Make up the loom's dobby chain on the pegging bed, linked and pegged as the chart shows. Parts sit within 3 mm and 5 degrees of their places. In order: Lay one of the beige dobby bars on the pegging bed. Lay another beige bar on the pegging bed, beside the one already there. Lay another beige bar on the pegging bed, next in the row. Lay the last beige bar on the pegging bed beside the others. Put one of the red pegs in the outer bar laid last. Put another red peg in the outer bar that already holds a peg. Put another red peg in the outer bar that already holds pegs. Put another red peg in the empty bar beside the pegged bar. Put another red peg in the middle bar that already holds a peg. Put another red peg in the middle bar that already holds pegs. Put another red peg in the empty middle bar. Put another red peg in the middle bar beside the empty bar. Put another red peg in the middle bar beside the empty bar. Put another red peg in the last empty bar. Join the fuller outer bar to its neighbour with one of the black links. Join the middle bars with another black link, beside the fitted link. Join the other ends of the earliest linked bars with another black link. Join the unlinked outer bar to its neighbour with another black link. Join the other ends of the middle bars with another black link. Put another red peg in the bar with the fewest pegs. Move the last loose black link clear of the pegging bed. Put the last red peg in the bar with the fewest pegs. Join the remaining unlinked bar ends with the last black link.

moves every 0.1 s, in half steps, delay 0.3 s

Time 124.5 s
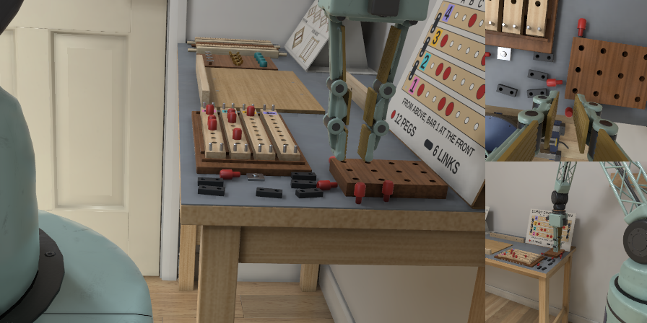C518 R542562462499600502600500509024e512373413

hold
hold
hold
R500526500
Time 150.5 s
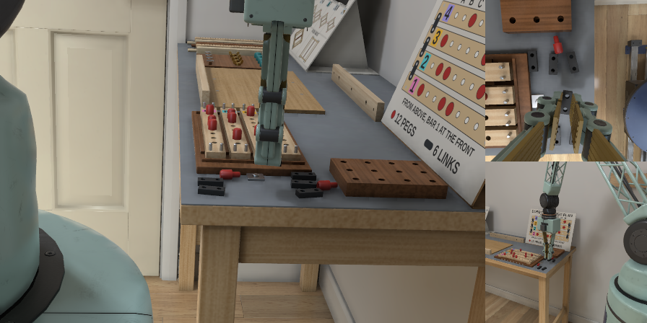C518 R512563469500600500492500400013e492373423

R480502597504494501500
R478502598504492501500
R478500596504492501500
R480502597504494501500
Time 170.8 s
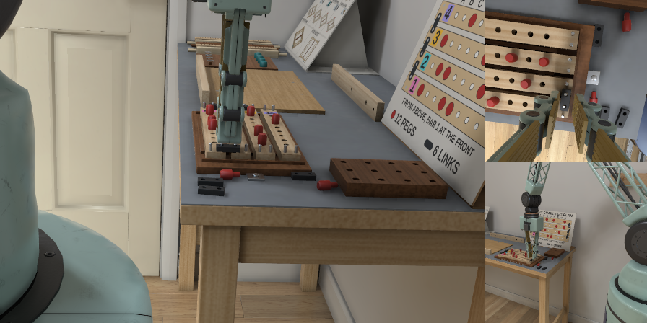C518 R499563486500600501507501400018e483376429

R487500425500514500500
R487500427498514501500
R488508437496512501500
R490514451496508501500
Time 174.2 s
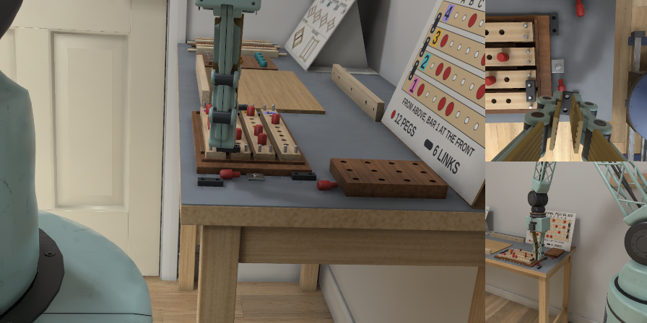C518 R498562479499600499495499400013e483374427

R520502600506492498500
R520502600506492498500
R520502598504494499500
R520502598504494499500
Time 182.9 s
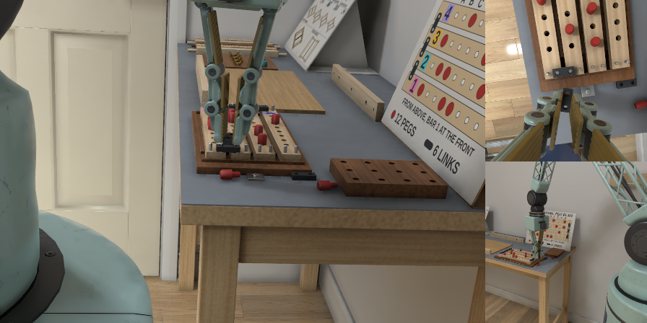C518 R500562477500600500600500496013e485373425

R515502516499422498500
R515500516500420500500
R516500518500420500500
R515500516502420499500
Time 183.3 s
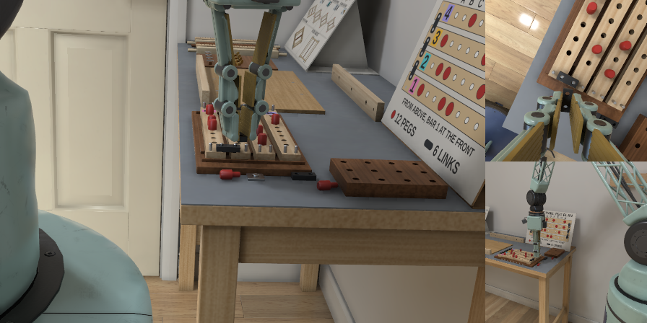C518 R504562481500600500584500554013e486375427

R513502517502422499500
R513504517502424499500
R513506515499434498500
R510506512499450498500
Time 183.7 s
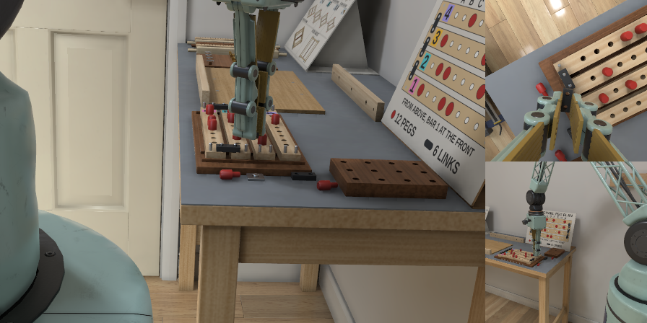C518 R507562485500600500537500593013e488376428

R506504507502472499500
hold
hold
R500500500500500500500
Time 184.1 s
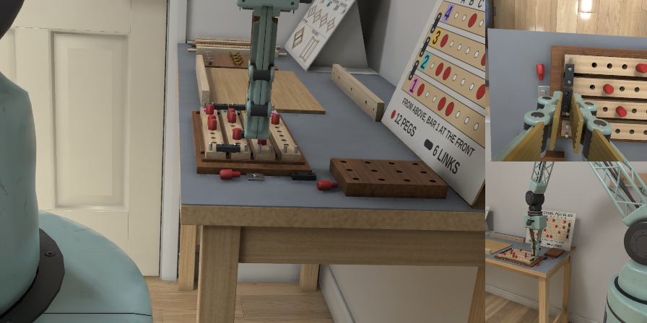C518 R509563488500600500493500600013e489378430

R500500500
hold
R500506500500504500500
R500514500500506500500
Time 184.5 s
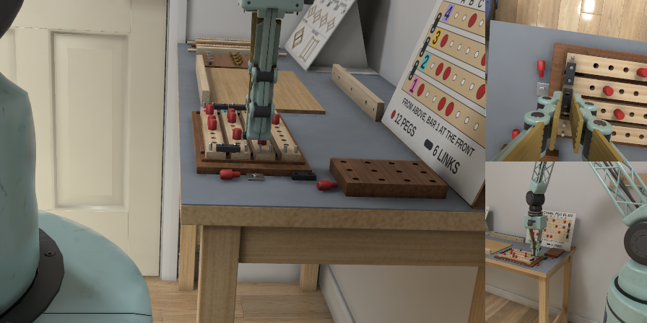C518 R510563488500600501492499600013e489378430

R500516500
R500514500500502500500
R500514500
R500520500
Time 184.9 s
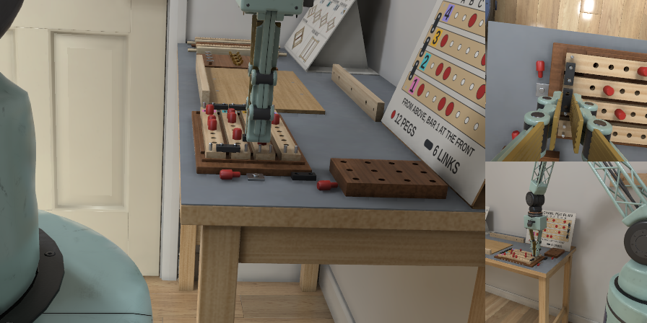C518 R510565488500600500494500600013e490379431

R500522500
hold
hold
R501500502
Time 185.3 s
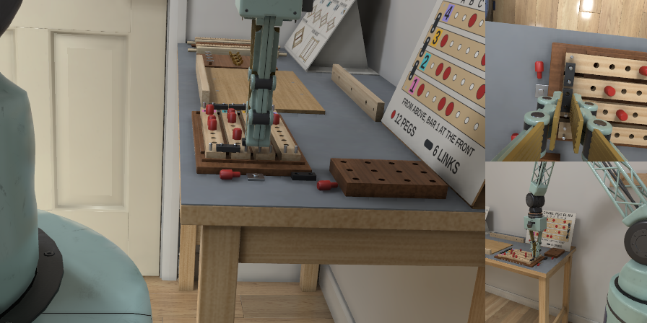C518 R510566488500600501495499600013e490380431

R501482502
R500480500
hold
hold
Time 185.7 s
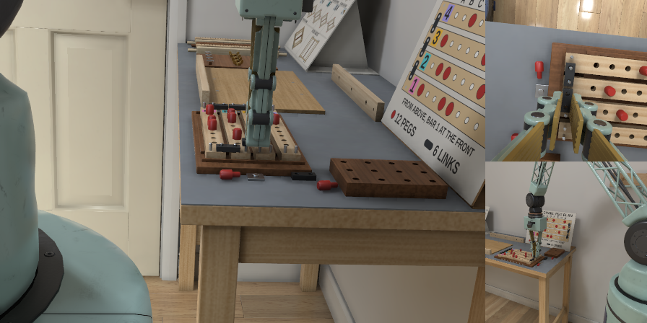C518 R510565488500600500495500600013e490379431

hold
R500506500
R500516500
R500518500
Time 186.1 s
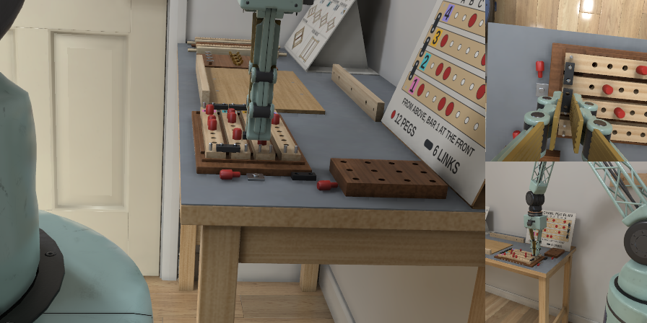C518 R510563488500600500495500600013e490378430

R500514500
R499514498
R499516498
R499510498
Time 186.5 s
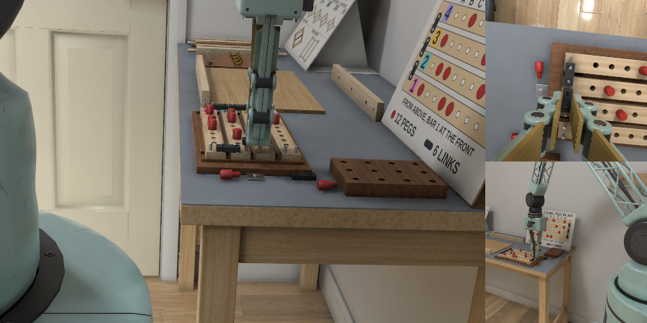C518 R510566488500600500495500600013e490380432

hold
hold
R501502498498500501510
R501502498498500501508
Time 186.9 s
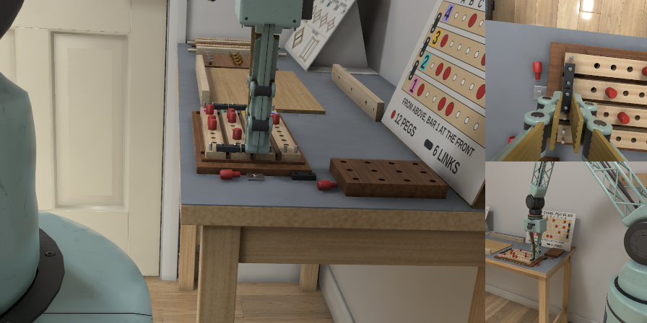C518 R510568488500600501495499600013e491381433

hold
hold
hold
hold
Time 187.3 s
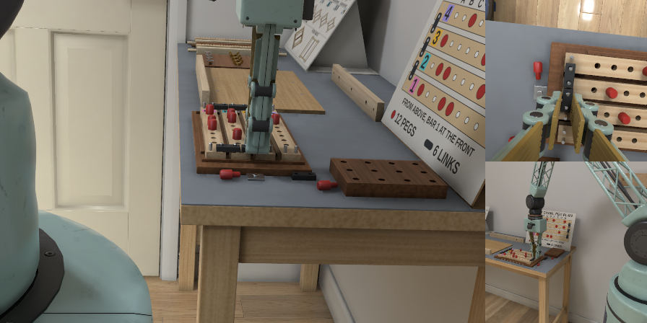C518 R510569488500600500495500600023e491381433

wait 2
R500482500
R500464500501500498503
R506462492503498489500
R515474485504496478500
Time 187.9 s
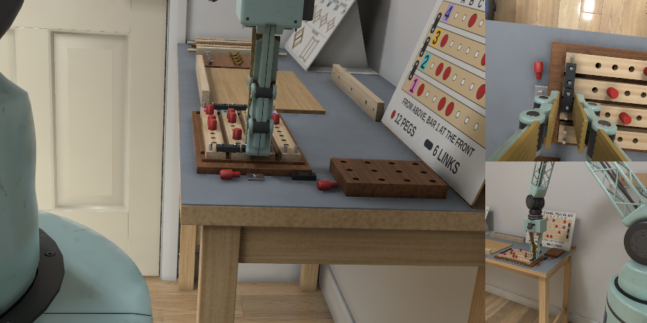C518 R510568488500600500495500600021e491381432

R515486485505494476500
R511492488505496480500
R511498488503496480500
R511498488503496480500
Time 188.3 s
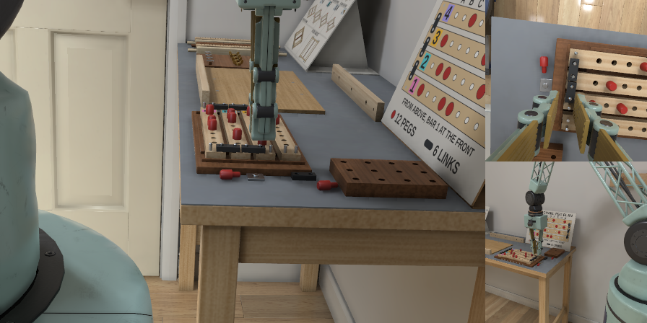C518 R512561486510599503493498600024e485374427

R509496489503496480500
R512496490503496480500
R509498489503498480500
R509498489502498479500
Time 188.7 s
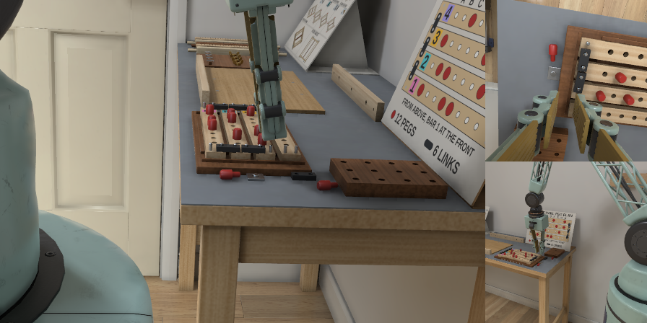C518 R514561483522597507489495599024e481373426

R512500490502496479500
R512500490504496478500
R515500485505496476500
R518500482504496470500
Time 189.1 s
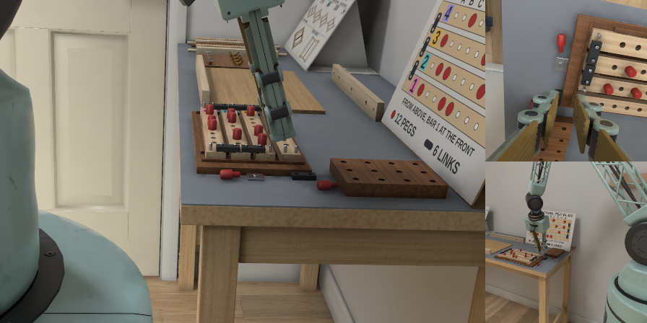C518 R517560481535593510486495599024e476373428

R522500481505494465500
R524500476505494459500
R527500471505494453500
R526506474507494450500
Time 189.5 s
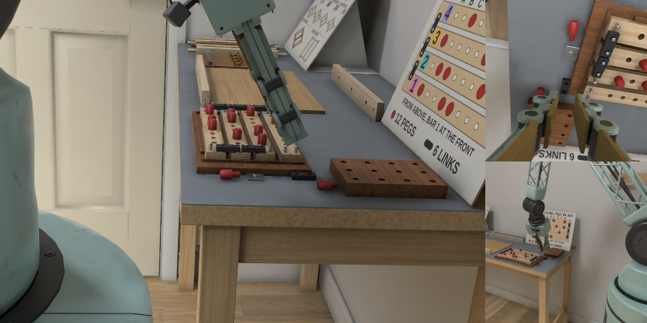C518 R520560478551585515481494598024e471376433

R526512474505496451500
R523522477504496457500
R520530482502498464500
R513524488501500475500
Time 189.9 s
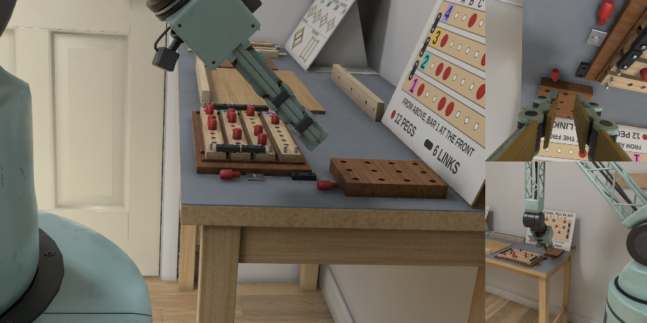C518 R526561472573565522475496597024e462391448

hold
hold
R499500498
hold
